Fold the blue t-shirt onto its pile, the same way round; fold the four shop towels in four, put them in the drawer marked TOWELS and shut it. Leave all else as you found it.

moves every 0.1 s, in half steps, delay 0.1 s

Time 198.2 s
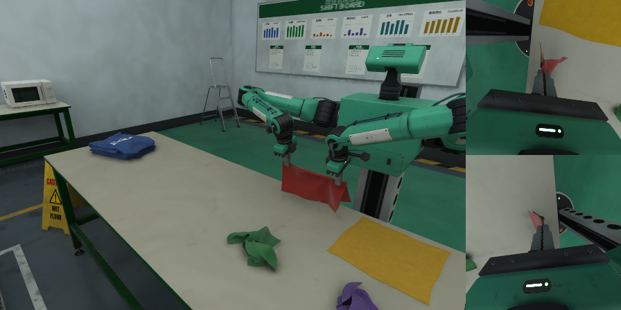C522 R566626528521595523566469569002e523562602 L609629487522595523435531431003e648540407

B484500500
B469500500
B456500500
B447500500
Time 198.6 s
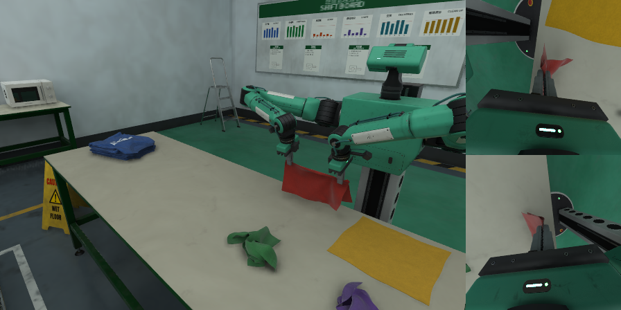C522 R576626539521595523566469569002e532562611 L619629497522595523435531431003e656540415

B441500500
B440500500
B442500500
B449500500
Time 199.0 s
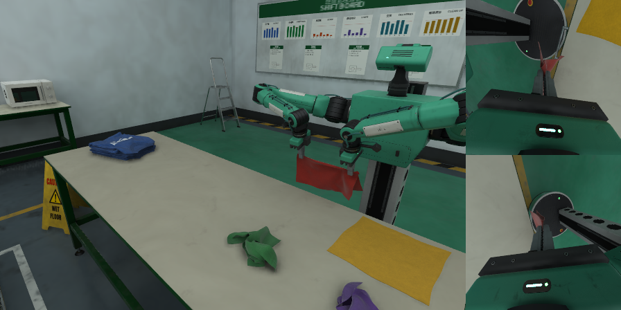C522 R594626557521595522566469569002e549562629 L637629516521595522435531431003e673540433

B458500500
R499500499 B470500500
B485500500
hold
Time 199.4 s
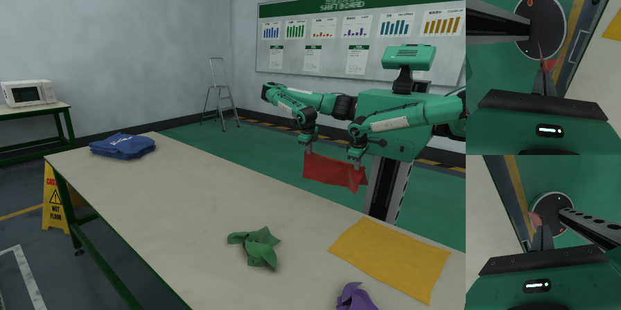C522 R601626565521595522566469569002e558562638 L644629523521595522434531431003e682540443

hold
hold
hold
hold
